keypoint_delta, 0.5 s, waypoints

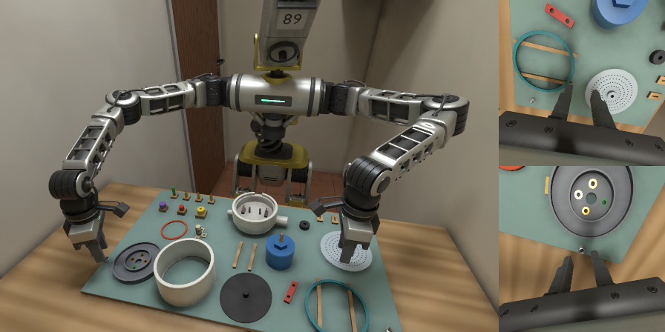R -371 531 435, 0 100 0, 32 0 -95, 31. L 222 476 395, 0 100 1, 20 -1 98, 31. Base. Camera 583, 0 53 85, 100 -1 0

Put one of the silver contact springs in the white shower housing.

R500500500 L566551375501500500501500500 B500500500
